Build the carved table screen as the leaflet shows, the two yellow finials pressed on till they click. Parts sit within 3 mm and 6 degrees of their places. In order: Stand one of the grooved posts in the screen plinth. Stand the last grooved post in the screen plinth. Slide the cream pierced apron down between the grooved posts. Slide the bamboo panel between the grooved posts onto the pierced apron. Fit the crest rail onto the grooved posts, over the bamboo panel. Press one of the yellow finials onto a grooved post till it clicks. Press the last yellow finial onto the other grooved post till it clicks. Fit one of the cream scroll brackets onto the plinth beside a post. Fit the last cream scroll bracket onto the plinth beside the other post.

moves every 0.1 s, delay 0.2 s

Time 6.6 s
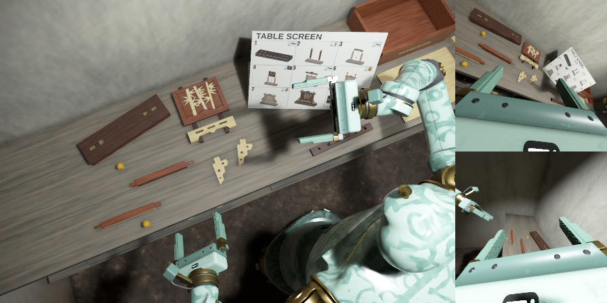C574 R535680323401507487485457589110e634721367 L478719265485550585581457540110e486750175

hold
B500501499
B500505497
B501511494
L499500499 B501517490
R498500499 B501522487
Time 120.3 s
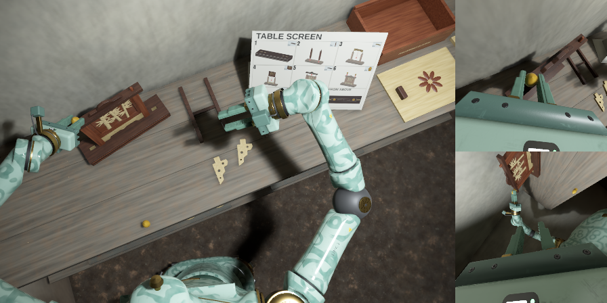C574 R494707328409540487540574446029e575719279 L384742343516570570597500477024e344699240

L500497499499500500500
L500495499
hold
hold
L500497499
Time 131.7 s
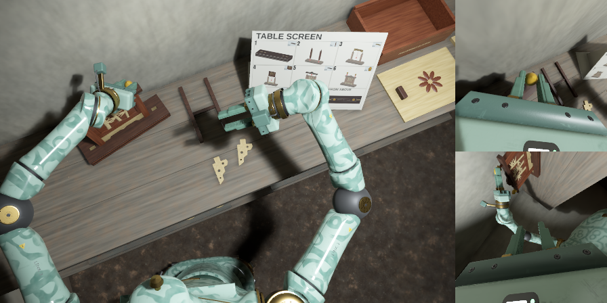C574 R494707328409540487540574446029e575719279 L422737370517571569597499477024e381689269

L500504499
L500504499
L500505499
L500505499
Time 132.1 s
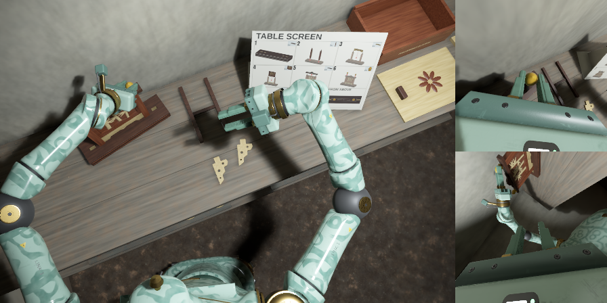C574 R494707328409540487540574446029e575719279 L422739370517571569597499477024e381690269

L500504499
L500505499
L500507499
L500510499
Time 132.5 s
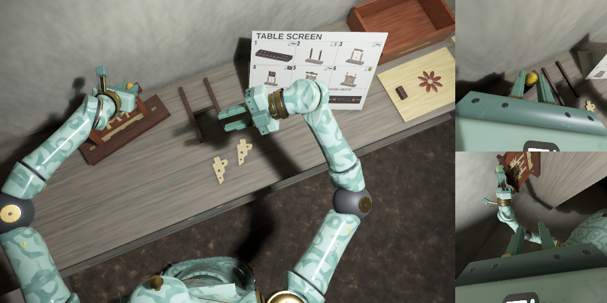C574 R494707328409540487540574446029e575719279 L422741370517570569597499477024e380691269

L500512499
L499513499
L499516500
L500501501498500500500
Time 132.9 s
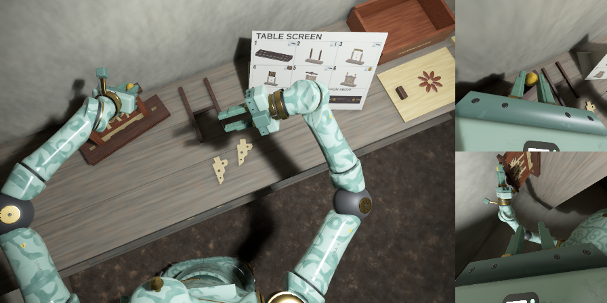C574 R494707328409540487540574446029e575719279 L422741370517569570597499477024e380691269

hold
hold
L500499498
hold
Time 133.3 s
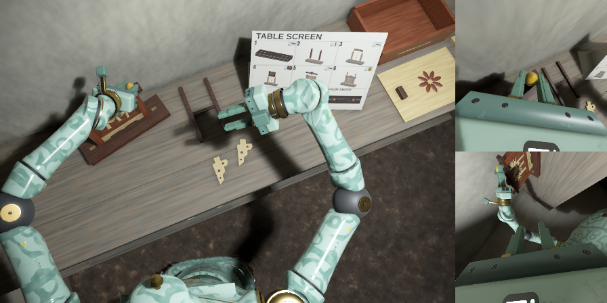C574 R494707328409540487540574446029e575719279 L422741371517570569597499477024e380691269

hold
hold
L500498498499500500500
L500496498
L500495499
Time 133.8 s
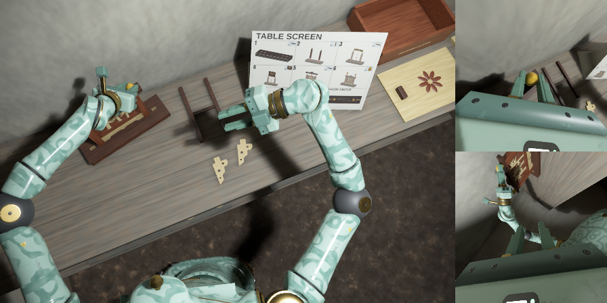C574 R494707328409540487540574446029e575719279 L421741370517570569597499477024e380691269

L500495499
hold
hold
L501500499
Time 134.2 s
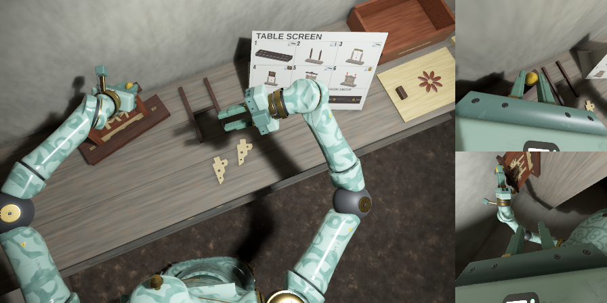C574 R494707328409540487540574446029e575719279 L421740370517571568597499477024e380691269

L501503500501500501526
hold
L500501499500500500500
L500500499
L500499498
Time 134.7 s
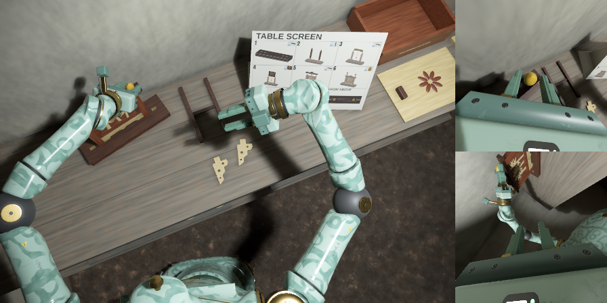C574 R494707328409540487540574446029e575719279 L422741371517570569597500477050e381691270

L499493494
L496485489
L495478485
L495476482
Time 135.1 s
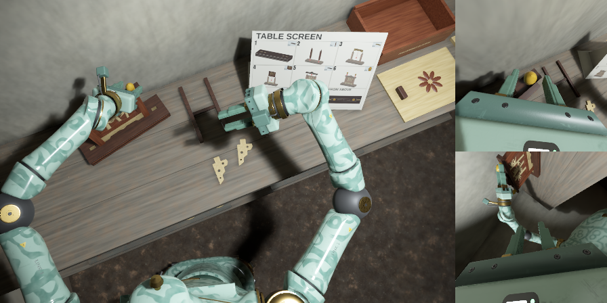C574 R494707328409540487540574446029e575719279 L421739369517571569597499477050e379688268

L496478484
L496482488
L498490493
hold
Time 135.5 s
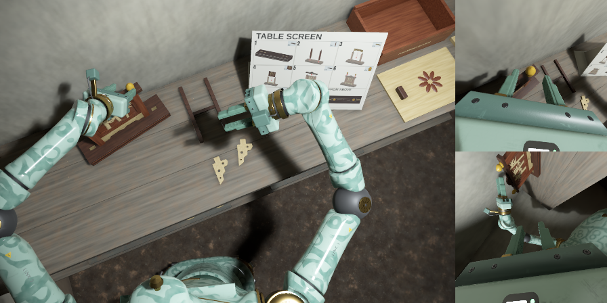C574 R494707328409540487540574446029e575719279 L420729362517570569597499477050e374682262

hold
hold
hold
R503515501505499494505
R506533503511497486509
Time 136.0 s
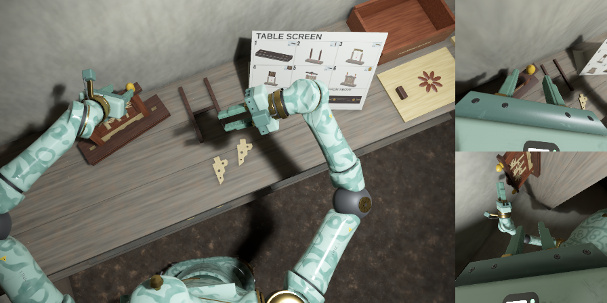C574 R494707328409540487540574446029e575719279 L419728361517571569597499477050e374682262

R508545505516496481500
R510553506519496478503
R512557507520495476500
R512556508520495475500
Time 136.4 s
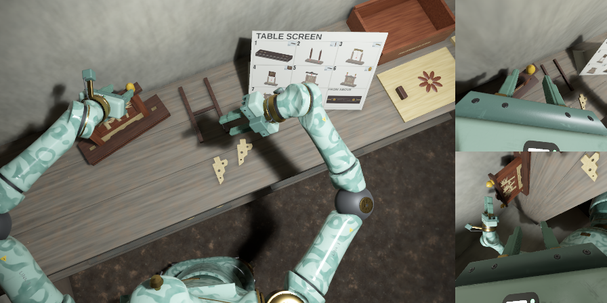C574 R497726331424565495562570465041e576718278 L419728361517571569597499477050e374682262

R512555509521496475500
R513555509521496476500
R513555508520495476500
R513554509520495475503
